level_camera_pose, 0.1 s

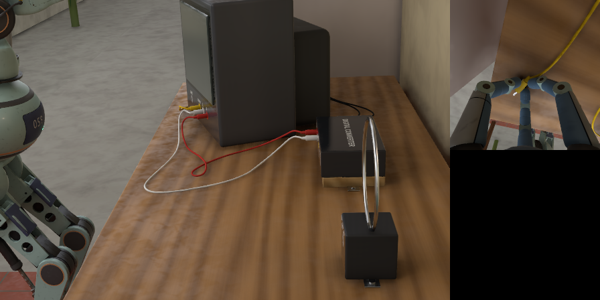R -50 556 2099, 0 100 0, -24 0 -97, 13, tips 0 -16 145, 12 7 144, -11 7 143. Base. Camera 569, -2 35 94, 100 6 0
R487639775500600500476500403013t500500500i500500500m500500500 B500500500

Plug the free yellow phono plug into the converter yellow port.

R481639776500600500490500400000t500503499i499497499m500498500
